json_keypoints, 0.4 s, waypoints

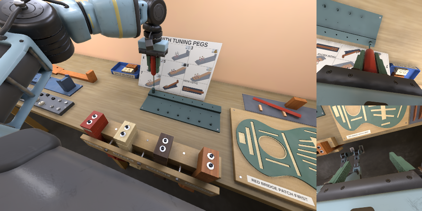R 291 -365 303, 0 0 -100, 0 -100 0, 110. L 630 210 166, -2 0 -100, 0 100 0, 26. Base. Head 20 48. Camera 189 27 448, 63 23 -74, 34 -94 0
{"right": {"points": [291.2, -364.7, 422.5, 291.4, -299.8, 302.5, 291.4, -429.8, 302.6]}, "left": {"points": [632.8, 209.9, 286.1, 629.7, 233.0, 166.1, 629.9, 186.8, 166.1]}, "base": [0.0, 0.0, 0.000], "head": [0.350, 0.839]}

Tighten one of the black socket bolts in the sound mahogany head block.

{"right": {"points": [290.8, -365.1, 422.3, 291.0, -300.2, 302.3, 291.1, -430.2, 302.3]}, "left": {"points": [557.4, 133.8, 350.2, 554.3, 145.0, 230.3, 555.8, 125.0, 230.1]}, "base": [0.0, -0.2, 0.000], "head": [0.349, 0.839]}
